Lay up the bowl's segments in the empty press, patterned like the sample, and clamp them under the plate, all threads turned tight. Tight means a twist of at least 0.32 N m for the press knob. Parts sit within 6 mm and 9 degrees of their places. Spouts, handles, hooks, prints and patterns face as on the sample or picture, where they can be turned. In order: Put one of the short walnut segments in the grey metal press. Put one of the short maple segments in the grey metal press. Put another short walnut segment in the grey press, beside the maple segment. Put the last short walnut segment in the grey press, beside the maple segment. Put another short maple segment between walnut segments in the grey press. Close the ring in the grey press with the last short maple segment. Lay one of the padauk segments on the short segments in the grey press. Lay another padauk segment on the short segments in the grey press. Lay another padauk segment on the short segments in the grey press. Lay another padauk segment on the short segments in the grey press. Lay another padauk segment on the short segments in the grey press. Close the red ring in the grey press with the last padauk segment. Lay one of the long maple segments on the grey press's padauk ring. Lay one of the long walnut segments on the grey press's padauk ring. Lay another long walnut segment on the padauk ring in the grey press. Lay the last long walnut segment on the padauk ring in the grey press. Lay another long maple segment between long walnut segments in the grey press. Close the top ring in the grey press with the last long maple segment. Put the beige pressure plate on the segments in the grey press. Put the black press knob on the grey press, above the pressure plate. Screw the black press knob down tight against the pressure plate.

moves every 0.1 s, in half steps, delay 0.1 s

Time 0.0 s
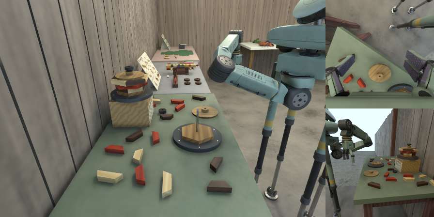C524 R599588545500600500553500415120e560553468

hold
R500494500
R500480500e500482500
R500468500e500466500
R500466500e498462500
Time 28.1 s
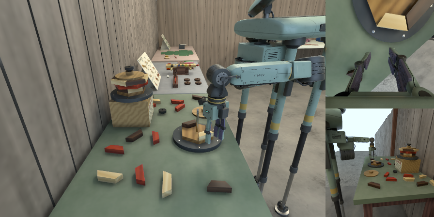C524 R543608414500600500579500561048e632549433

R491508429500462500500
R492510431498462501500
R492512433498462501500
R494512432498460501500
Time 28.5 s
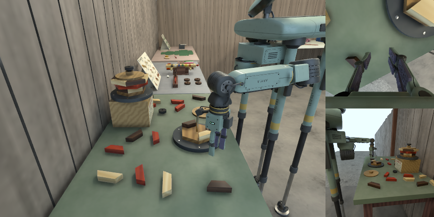C524 R542610399500600501558499581047e626550431

R492512433498462501500
R492514431498462501500
R492518433498462501500
R492520433498462501500
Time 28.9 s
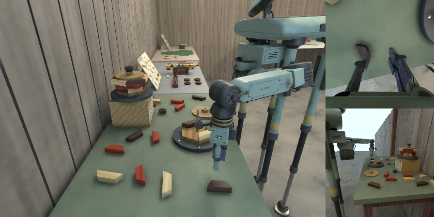C524 R540613384500600500532500595047e618553429

R494522443498466501500
R494526456498470501500
R496522474498480501500
R497510491
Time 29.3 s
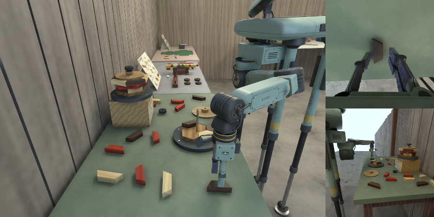C524 R539618374500600500511500599047e612557428

hold
hold
R500516500
R500532500
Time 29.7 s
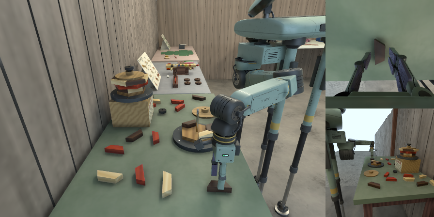C524 R539620374500600499511501599047e612558428

R500534500
R498524501
R500510500
R500504500
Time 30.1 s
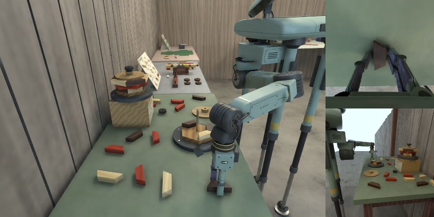C524 R539625374500600500511501599048e612560427

hold
hold
R500500500502500499474
hold
hold
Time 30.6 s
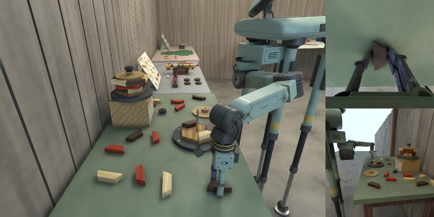C524 R539625374500600500511500599044e611561427

hold
hold
hold
hold
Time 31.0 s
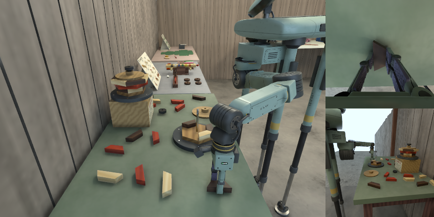C524 R539625374500600500511500599030e611561427

hold
R500494500
R500472500
R499448504500502500490
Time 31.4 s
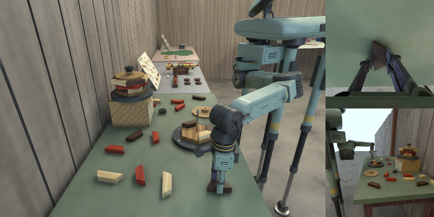C524 R539624374500600500511500599029e611560427

R493442530500508500500
R488450559500514500500
R484462579500518500500
R482472590500520500500
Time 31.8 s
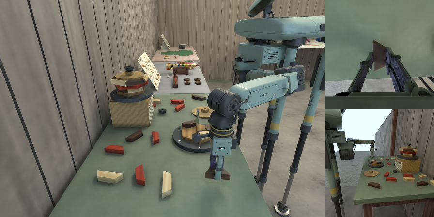C524 R537613382500600500518500598029e615552429

R481480595502520499500
R480484597502520499500e515488506
R481486599502520499500e511502501
R480490597502520499500e504502501
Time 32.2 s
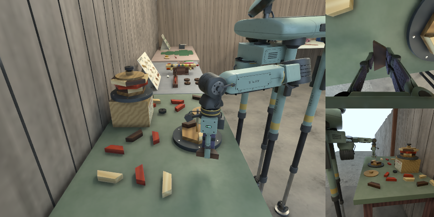C524 R533608403500600499533501594029e619549431

R479492600502520499500
R479494600502520499500
R479498600502520499500
R481504595502518499500e485510494
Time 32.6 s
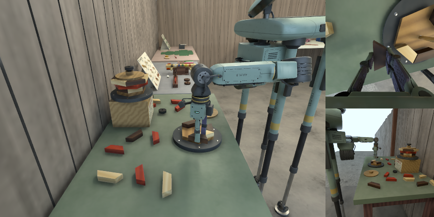C524 R528607425500600499547501588029e618547432

R484512579503516501500e483532487
R489520554503512501500e485532488
R493516530502508499500e489518493
hold
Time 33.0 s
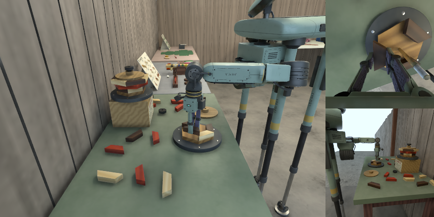C524 R525610440500600500556500583029e615552430

hold
hold
hold
R500516500
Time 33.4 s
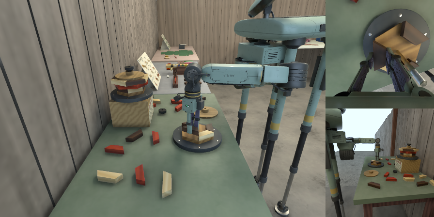C524 R525610440500600500557500582029e615552429

R500532500
R499534498
R500524500
R500512500
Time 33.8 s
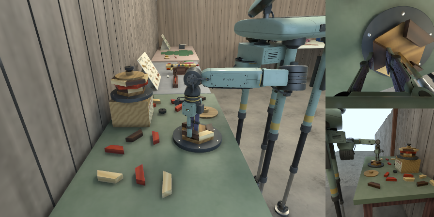C524 R525615440500600500557500582029e615555429

hold
hold
R500502500500500500518
hold
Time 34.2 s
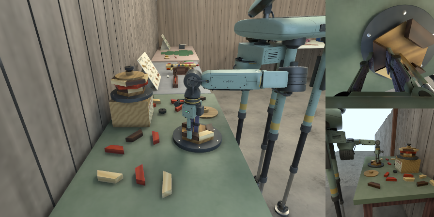C524 R525616440500600500557500582029e615555429

hold
hold
hold
hold
